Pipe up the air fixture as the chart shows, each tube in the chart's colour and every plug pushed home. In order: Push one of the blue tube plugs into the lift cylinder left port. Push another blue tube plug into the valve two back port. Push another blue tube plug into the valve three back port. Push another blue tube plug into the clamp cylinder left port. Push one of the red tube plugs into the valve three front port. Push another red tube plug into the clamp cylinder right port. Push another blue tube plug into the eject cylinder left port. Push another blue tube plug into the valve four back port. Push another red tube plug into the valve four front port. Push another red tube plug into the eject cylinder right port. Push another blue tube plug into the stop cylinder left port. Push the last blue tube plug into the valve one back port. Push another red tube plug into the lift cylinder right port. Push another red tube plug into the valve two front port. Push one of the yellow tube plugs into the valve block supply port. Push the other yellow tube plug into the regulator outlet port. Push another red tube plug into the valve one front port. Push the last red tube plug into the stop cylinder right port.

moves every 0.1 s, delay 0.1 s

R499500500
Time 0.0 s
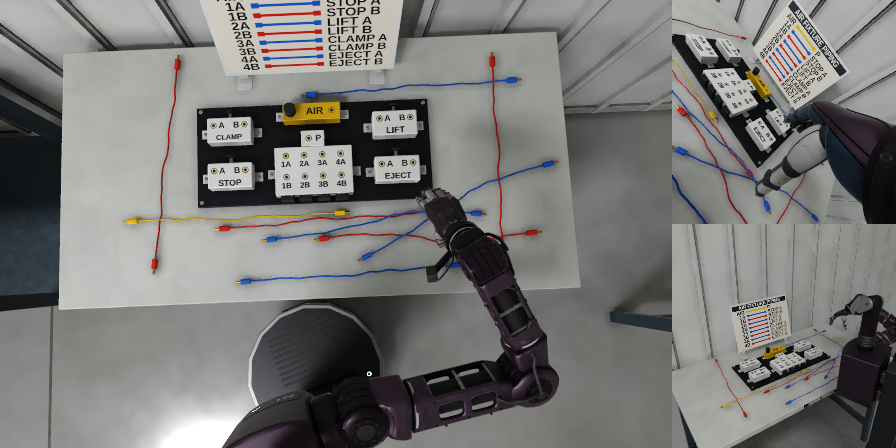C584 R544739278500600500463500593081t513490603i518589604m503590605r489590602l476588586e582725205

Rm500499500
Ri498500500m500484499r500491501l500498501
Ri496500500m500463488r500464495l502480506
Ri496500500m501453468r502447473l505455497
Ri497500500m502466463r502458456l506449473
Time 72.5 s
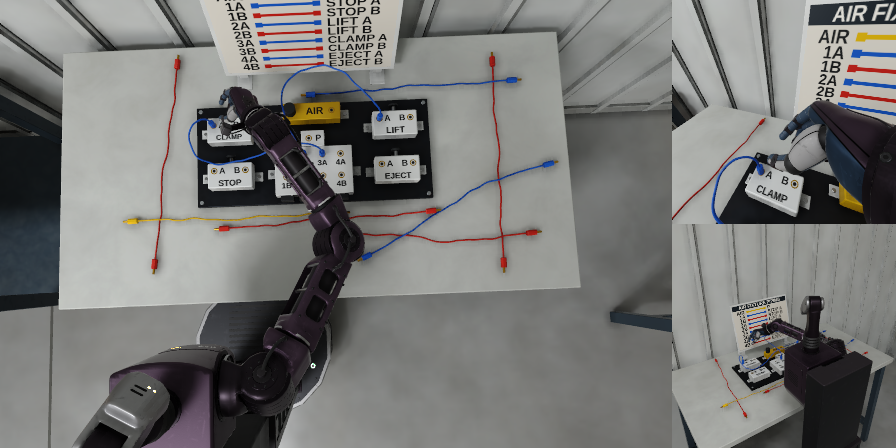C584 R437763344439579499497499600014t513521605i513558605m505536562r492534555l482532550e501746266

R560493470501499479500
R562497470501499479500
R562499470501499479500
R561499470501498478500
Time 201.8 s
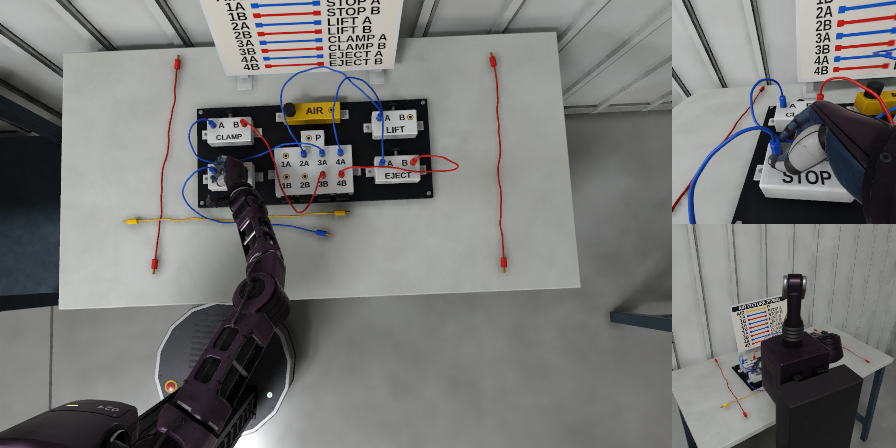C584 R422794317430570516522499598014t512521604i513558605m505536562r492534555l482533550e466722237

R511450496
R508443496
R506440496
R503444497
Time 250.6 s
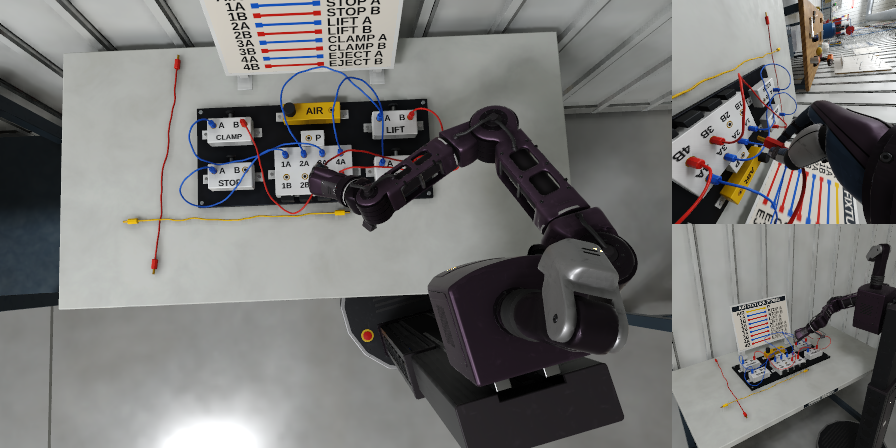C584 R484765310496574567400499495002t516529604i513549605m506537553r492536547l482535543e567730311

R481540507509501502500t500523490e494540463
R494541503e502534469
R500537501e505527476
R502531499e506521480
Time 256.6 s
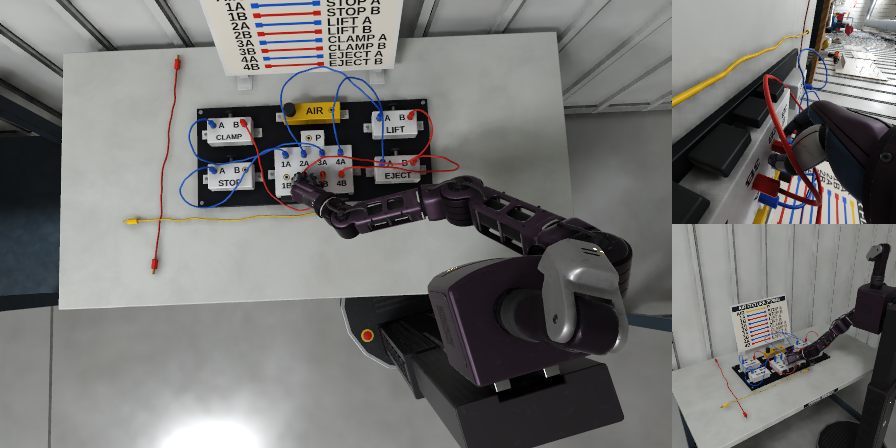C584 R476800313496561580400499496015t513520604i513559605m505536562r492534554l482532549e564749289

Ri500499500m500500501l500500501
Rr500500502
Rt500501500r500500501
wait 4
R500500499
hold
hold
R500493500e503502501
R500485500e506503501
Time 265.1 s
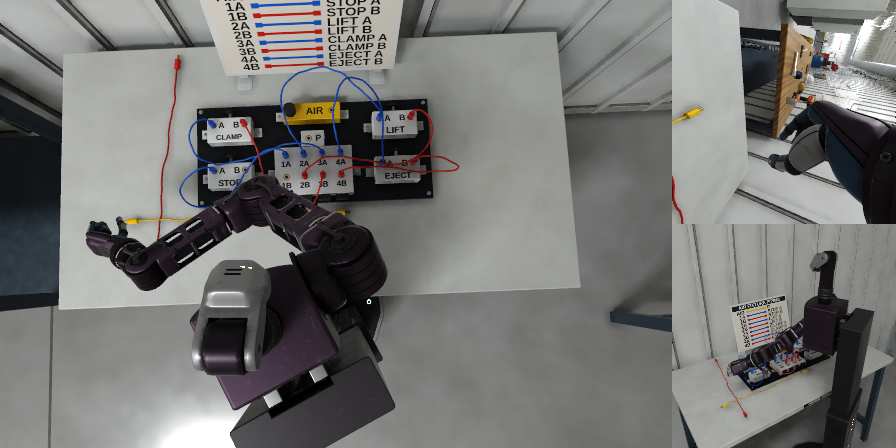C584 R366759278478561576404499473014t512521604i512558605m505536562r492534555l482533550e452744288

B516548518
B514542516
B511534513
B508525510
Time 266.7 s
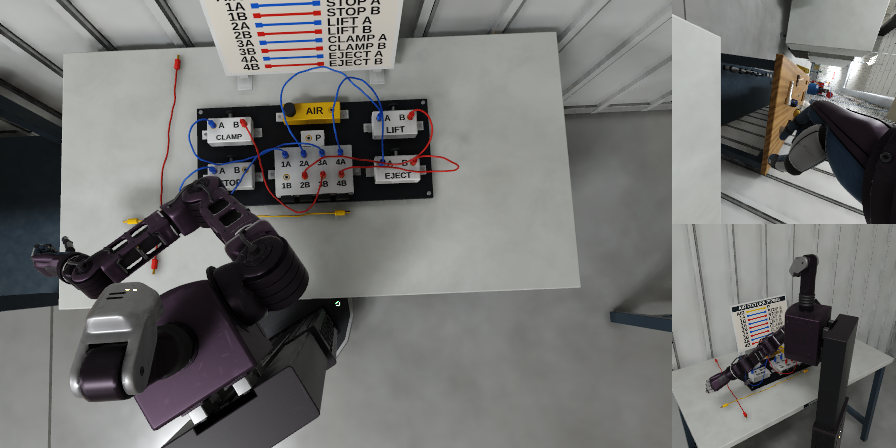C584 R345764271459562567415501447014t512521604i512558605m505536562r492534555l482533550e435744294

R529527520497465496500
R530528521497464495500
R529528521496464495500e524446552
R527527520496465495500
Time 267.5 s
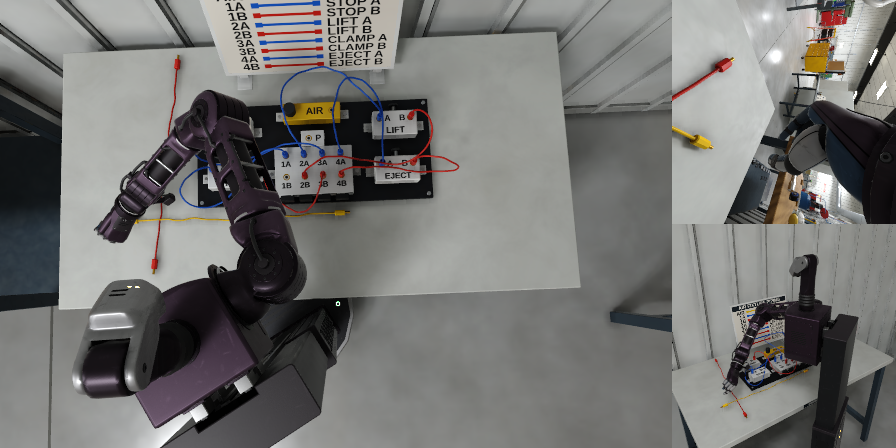C584 R364785284430570510487501401014t512521604i512558605m505536562r492534555l482533550e439705321

R516540516499480495500e480512486
R509540509e493531488
R503533504500496498500e500531490
R499520500
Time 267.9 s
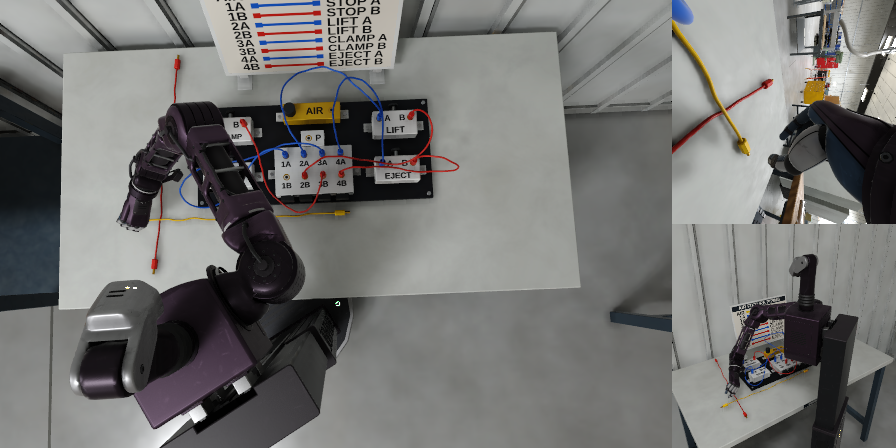C584 R368799288432573496505499400014t512521604i512558605m505536562r492534555l482533550e434712316

R498509499
hold
hold
R500501499
R498505499
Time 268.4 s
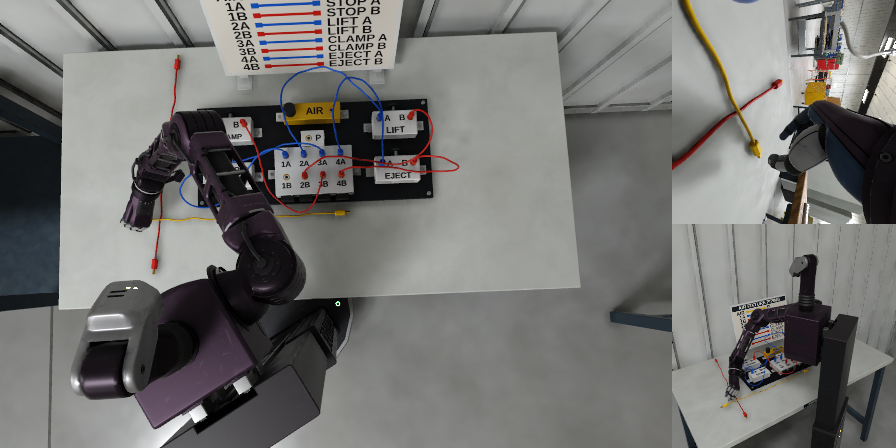C584 R368802288432573496506500400014t512521604i512558605m505536562r492534555l482533550e433715315

R496511498
R495515498500500501500e499519491
R494517499e502522490
R495515499e503521491
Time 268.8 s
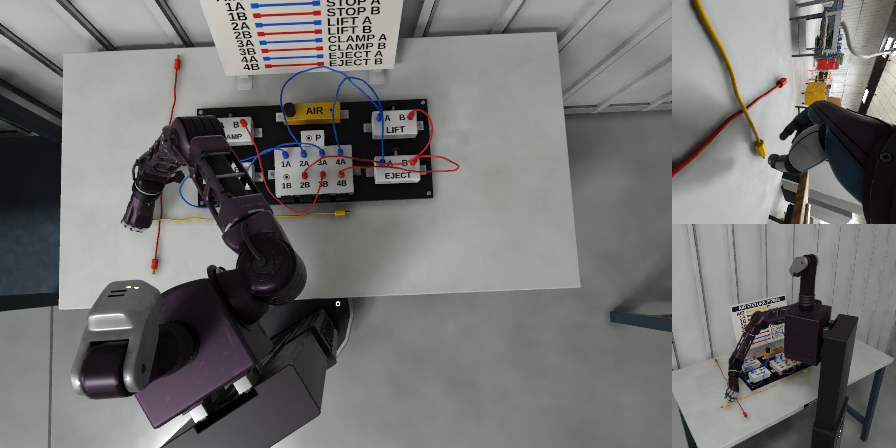C584 R366806288432573496506500400014t512521604i512558605m505536562r492534555l482533550e433721312

R496514499e501517490
R497511499e500514492
R498510499e500511492
hold
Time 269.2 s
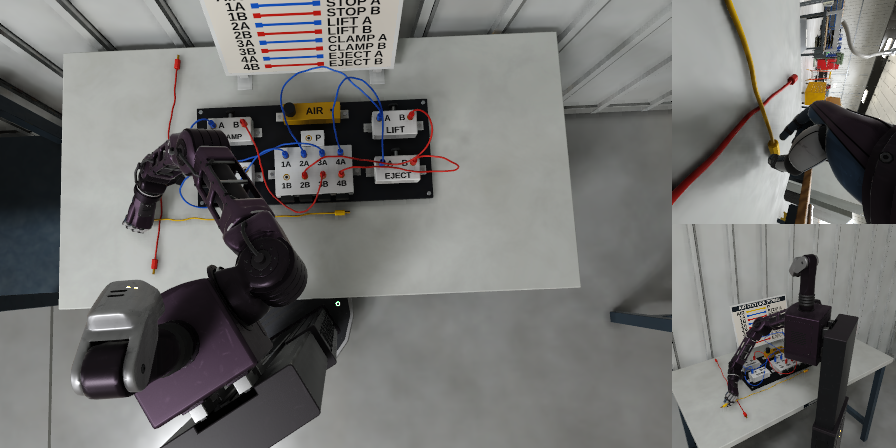C584 R365811288432573496506500400014t512521604i512558605m505536562r492534555l482533550e433727309

R499502499
hold
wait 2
Rt500504500i500496500
hold
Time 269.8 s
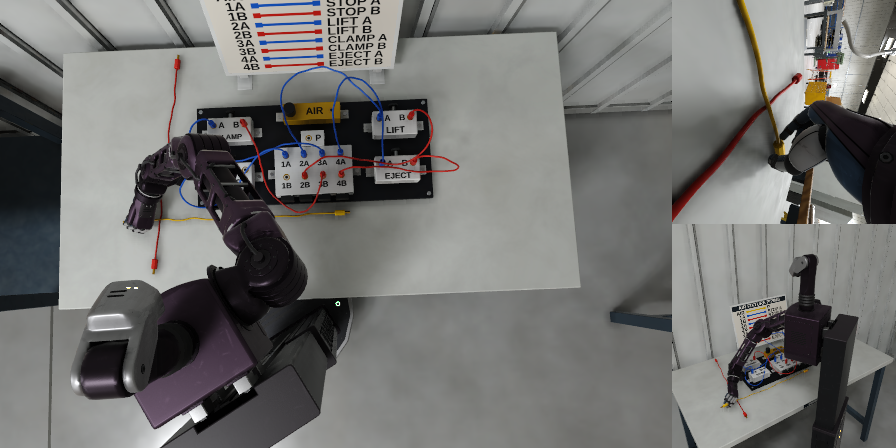C584 R365812288432573496505500400013t512521604i512558605m505536562r492534555l482533550e433727308

Rt500504500i500496500
Rt500504500i500495500
Rt500504500
Rt500504500i501495500
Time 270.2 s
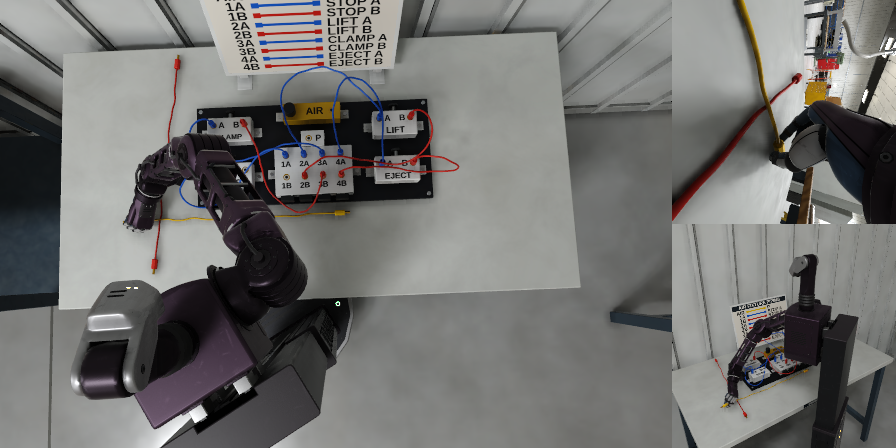C584 R365812288432573496505500400005t513526604i513552605m505536562r492534555l482533550e433727308

Rt500501500i500499500
Rt500505498i501493498
Rt501512496i502488495m500500498r500500498l501500498
Rt502516494i503484493m500500497
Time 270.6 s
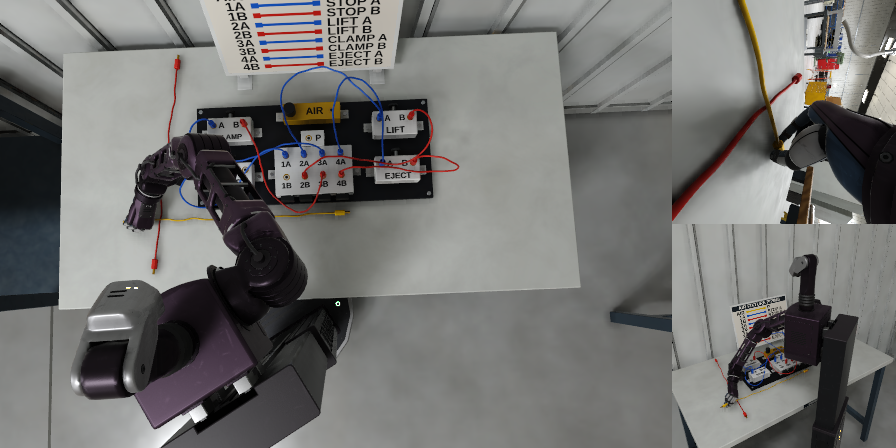C584 R365812288432573496505500400003t513528604i513550605m505536562r492534555l482533550e433727308

Ri503485494r500500497
Rm500500497l500500498
Rr500500498
Rm500500497r500500498l500500498
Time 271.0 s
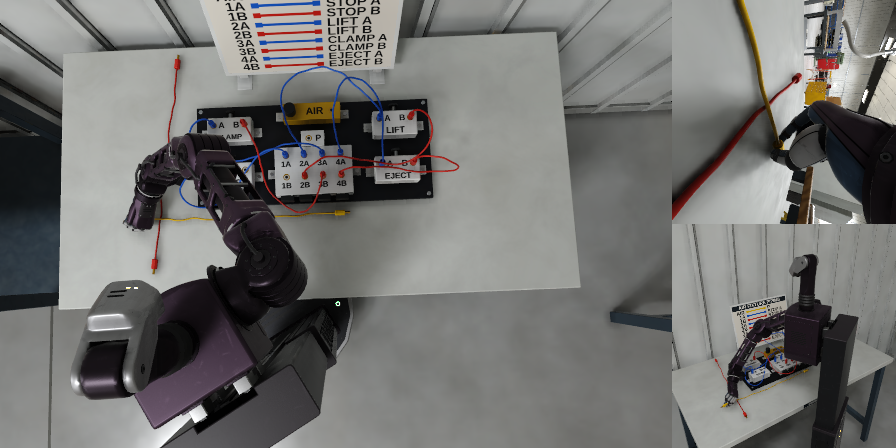C584 R365812288431573496505500400002t513528604i515549605m505537558r492534552l482533547e433727308

hold
R500499499t503518493i502483493m500500497r500500498l500501498
R500490499t503522490i503478490r500500498
R498480499t503523490m500500498r500500498l500501498e506486513
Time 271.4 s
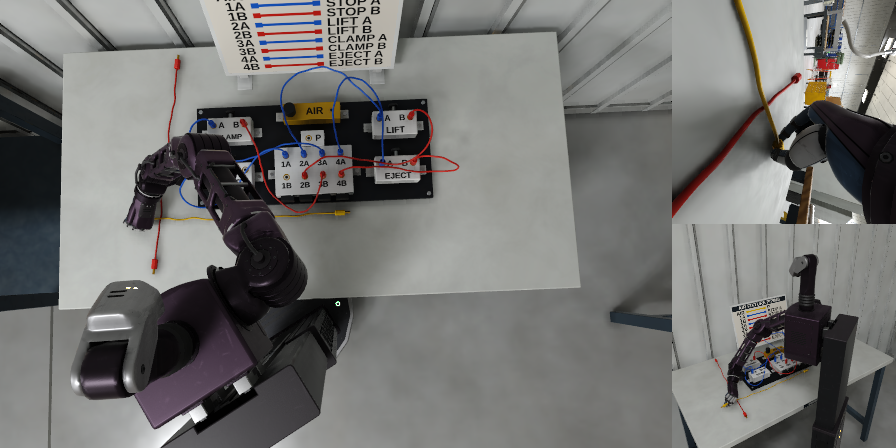C584 R365811288432573496505500400001t513529604i515550605m505537555r492534550l482534544e433726309

R492469499499502500500i502477489m500501498r499501498e508481516
R486462498495505499500t504522491l500501499e507482514
R477454497489512498500e504481512
R470448497483518497500
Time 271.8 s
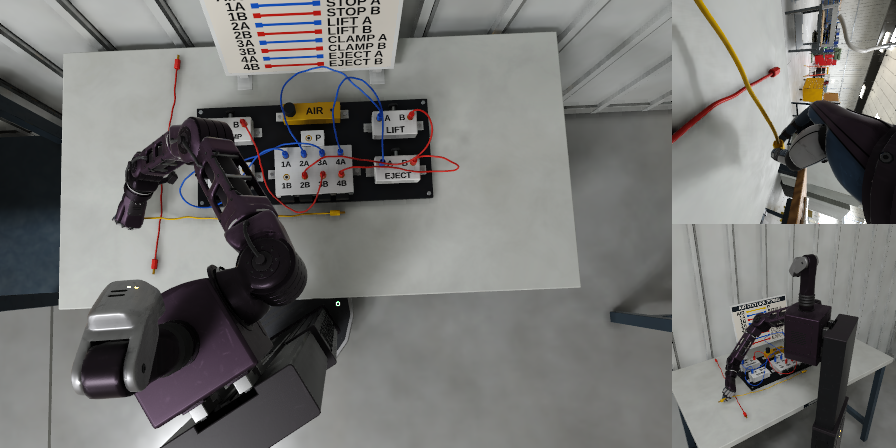C584 R360798288432573497498494400002t513529604i514550605m505538553r491535548l482535543e436719314

R467443498479523496500r500501499
R472442501477524496500
R496447509476525496500
R524457517476524496500
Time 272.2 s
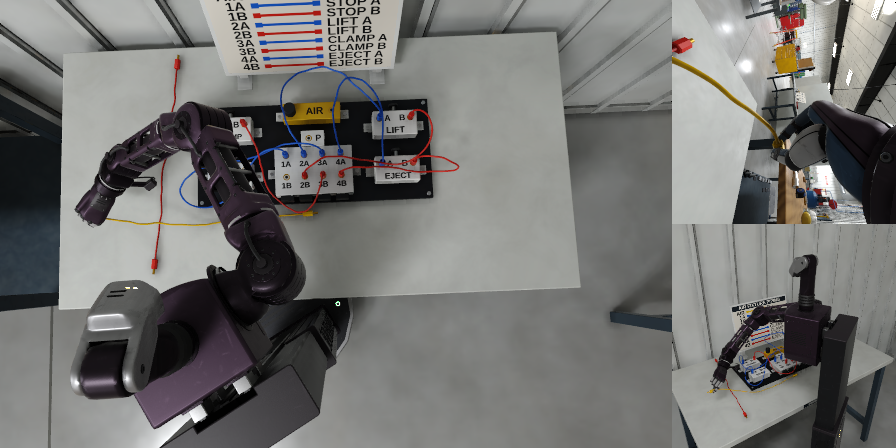C584 R351777288435576496468467411002t513529604i514550605m505538553r491535547l482535543e439711319

R549470523477524496500
R560481525477524496500
R564488524477524496500
R564490524477525495500
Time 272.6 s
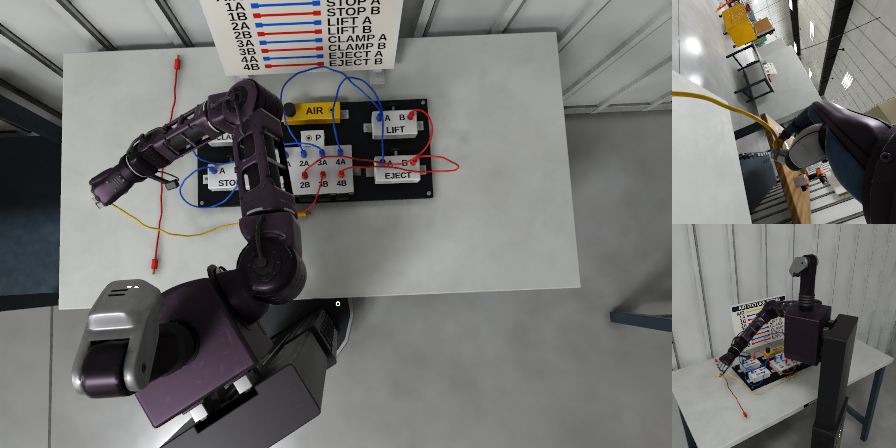C584 R371767298438578493441447439002t513529604i514550605m505538553r491535547l482535543e468713326

R563491523477524495500
R563493524477524495500
R563495524477524496500
R563497524477524496500
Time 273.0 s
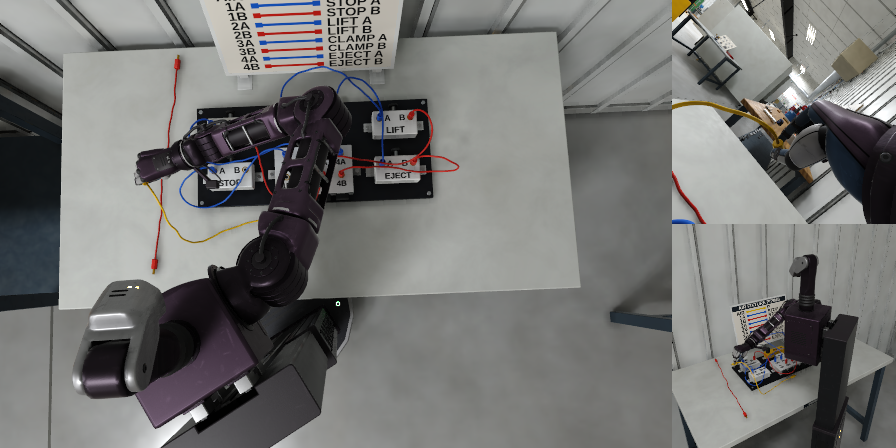C584 R395764307440579488424439479002t513529604i514550605m505538553r491535547l482535543e498714321

R564499524477524496500
R564499525477524495500
R563500525477524495500
R562500525478524495500t505523490r500501500
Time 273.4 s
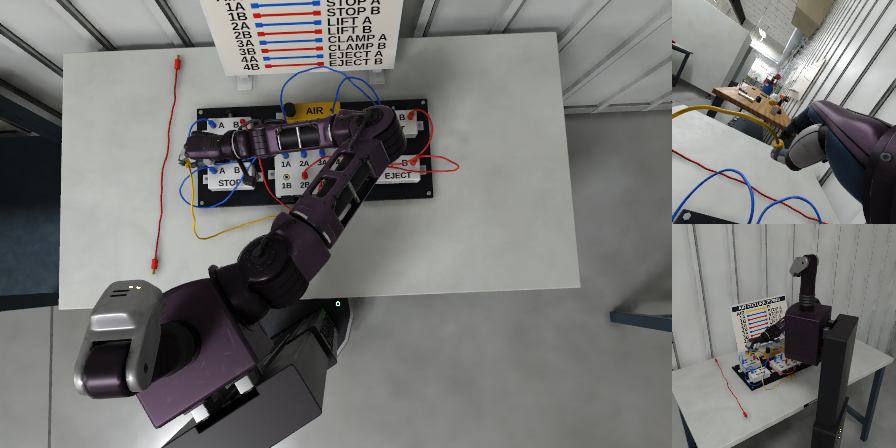C584 R420764317440578484421444523002t513529604i514550605m505538553r491535547l482535543e520708310

R562501524478524495500
R563500524477525495500
R563500524477524495500
R563501525477525495500
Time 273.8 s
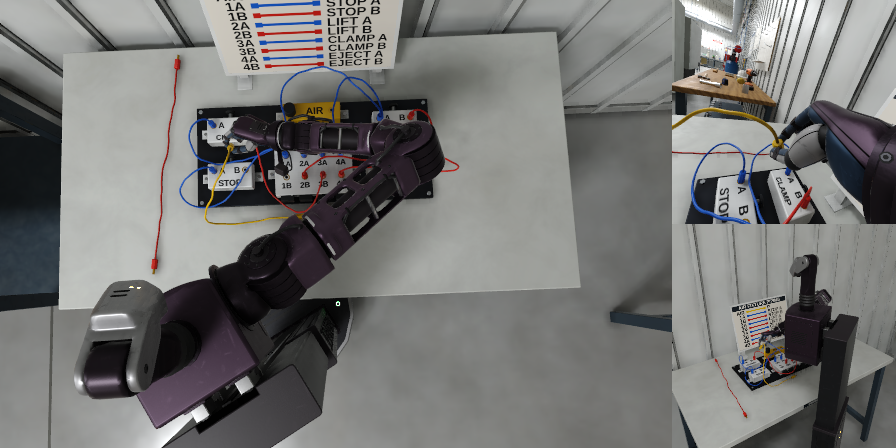C584 R444764326439576480431461562002t515529604i514550605m505538553r492536547l482535543e532698300

R563501526478524495500
R562503525477524495500
R559509523477524495500
R554518521479523496500
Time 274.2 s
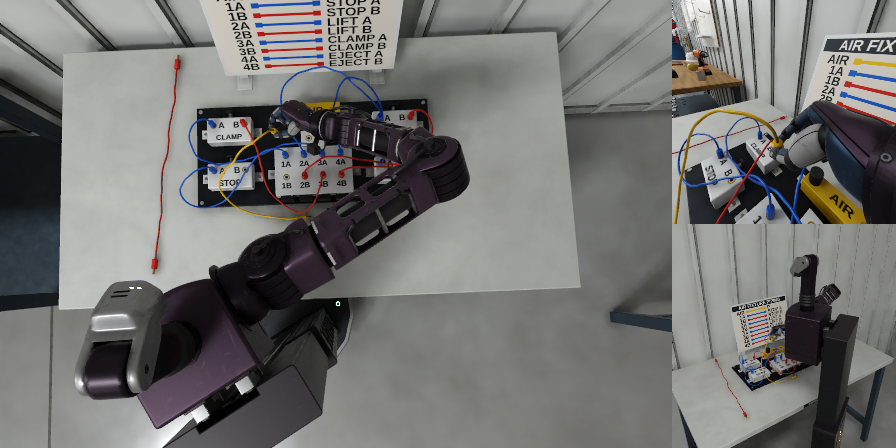C584 R468765335437574477454488588002t515529604i514550605m505538553r492536547l482535543e538689292

R540528516484518497500
R524535510489512498500
R509537504
R502535501t502522490
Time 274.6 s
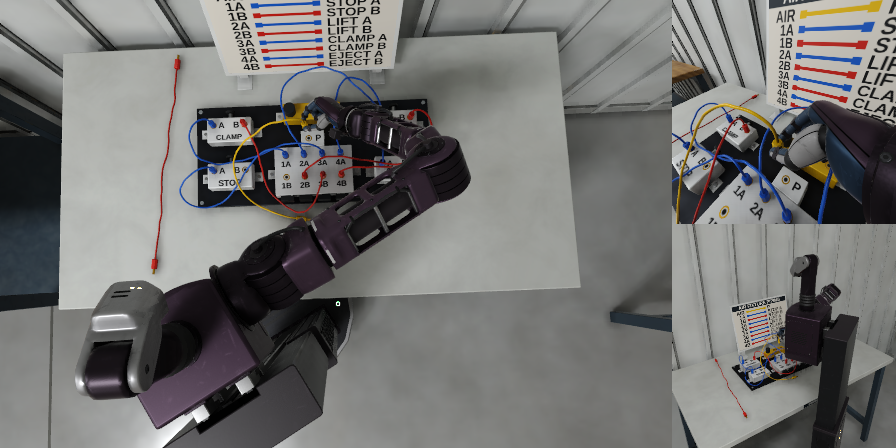C584 R480777340434571476470504595002t515529604i514550605m505538553r492536547l482535543e536693294

R499528500t501523490i504476489
R498522500
R499518499
R499518499
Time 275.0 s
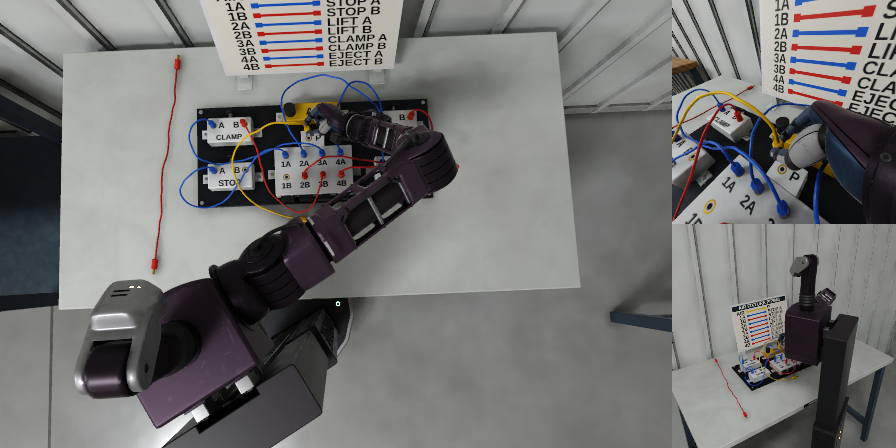C584 R480786340434572476470504595002t514529604i513550605m505538553r492536547l482535543e533699298

R499516499
R498515499
R499510500
hold
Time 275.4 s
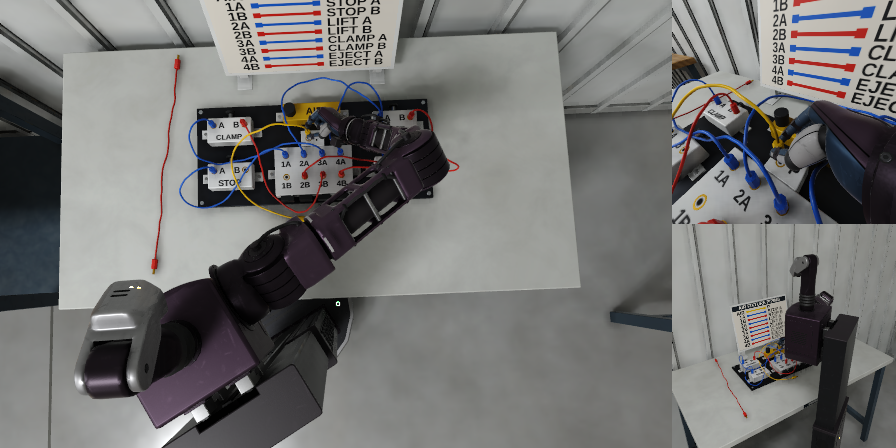C584 R480792340434572477470504595002t514529604i513550605m505538553r492536547l482535543e531704300

hold
hold
hold
R499499499
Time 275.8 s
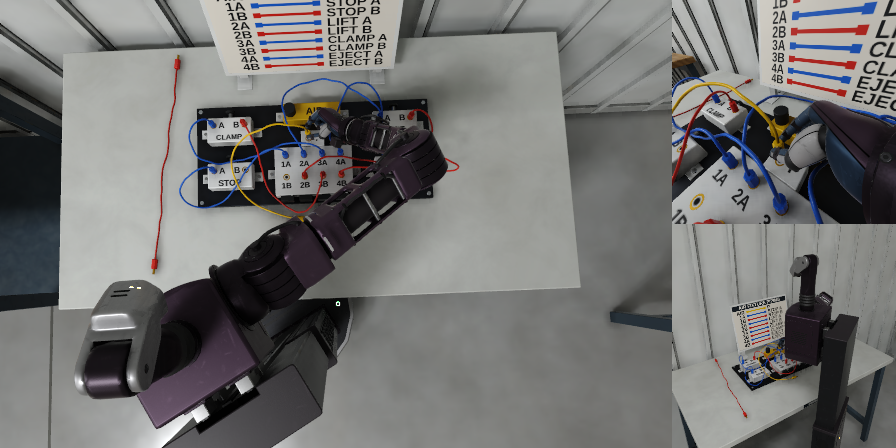C584 R480792340434572477470504595002t514529604i513550605m505538553r492536547l482535543e531704300

hold
R499500498502500501500
R499501498505500503500
R499502498507500504500e496505503
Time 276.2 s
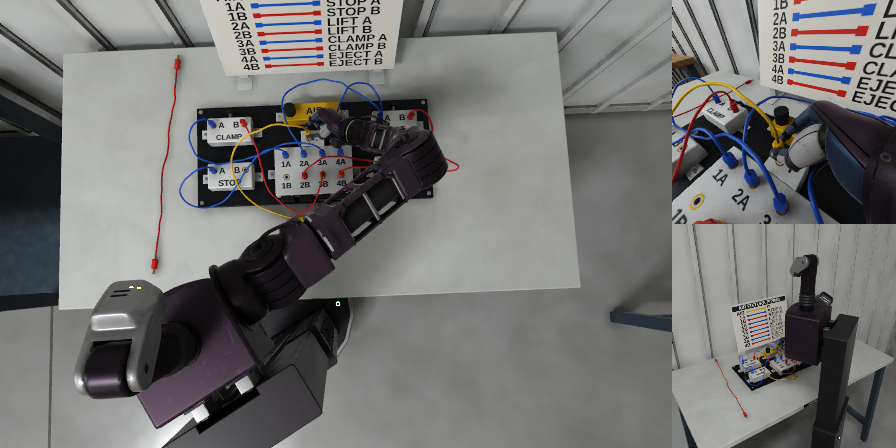C584 R480793340433571478470501595002t514529604i513550605m505538553r492536547l482535543e531704300

R499502498507500504500
R499503499505500503500
R499504499
R499505499
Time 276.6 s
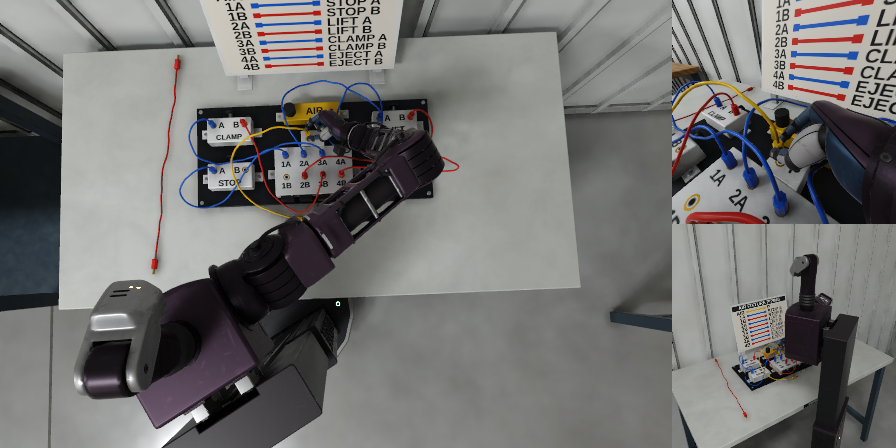C584 R480794340431570483470494595002t514529604i513550605m505538553r492536547l482535543e530706301

R499505500
R499504499
hold
R499501499
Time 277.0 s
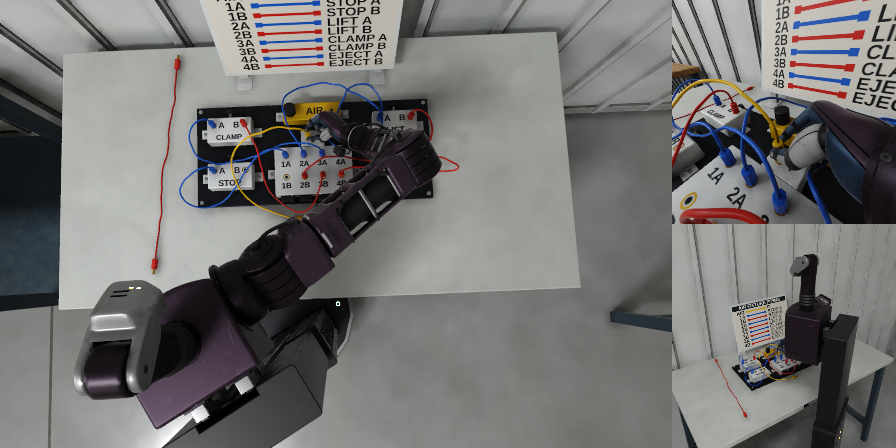C584 R480795340430570483470493595002t514529604i513550605m505538553r492536547l482535543e529707301

hold
hold
R499503499
R499505499
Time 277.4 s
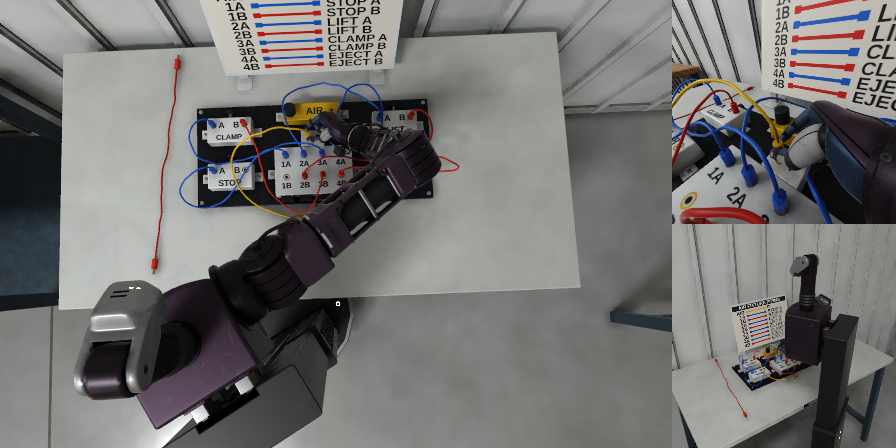C584 R480795340430570483470493595002t514529604i513550605m505538553r492536547l482535543e529708301

R499506499
R499506499
R499505500
R499505499
